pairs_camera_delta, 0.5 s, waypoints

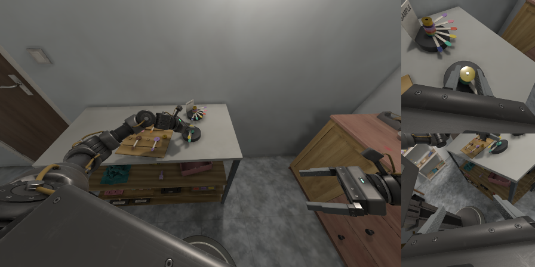R 307 155 383, -79 22 57, 43 -45 78, 110. L -61 -43 808, 59 7 81, 63 58 -51, 34. Camera 630, 0 -70 -72

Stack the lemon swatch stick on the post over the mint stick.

R: position x=+0 y=+0 z=+0 rotation rx=+0.0 ry=+0.1 rz=+0.1 | L: position x=+0 y=+9 z=+9 rotation rx=+0.5 ry=+0.0 rz=+0.0 grip=-4
